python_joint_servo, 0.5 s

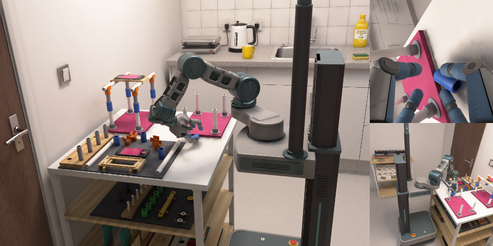R joints 47 -82 54 99 59 68 -27, 409 -139 849, -42 -69 -58, 82 -1 -57, 49, tips 0 -34 157, 33 0 158, 0 34 158, -34 0 158. Torso joints 574. Base. Camera -64 1465 1578, 28 -88 -38, -96 -29 -6
arm.servo_j([0.823, -1.434, 0.950, 1.731, 1.038, 1.181, -0.469])
arm.gripper.move(0.049)
arm.move_thumb(0.000, -0.034, 0.157)
arm.move_index(0.033, 0.000, 0.158)
arm.move_middle(0.000, 0.034, 0.158)
arm.move_ring(-0.034, 0.000, 0.158)
torso.move(0.574)
base.move(0.000, 0.000, 0.000)

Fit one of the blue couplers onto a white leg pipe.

arm.servo_j([0.852, -1.461, 0.997, 1.688, 1.025, 1.177, -0.458])
arm.gripper.move(0.027)
arm.move_thumb(0.000, -0.024, 0.154)
arm.move_index(0.017, 0.000, 0.153)
arm.move_middle(0.000, 0.018, 0.153)
arm.move_ring(-0.018, 0.000, 0.153)
torso.move(0.572)
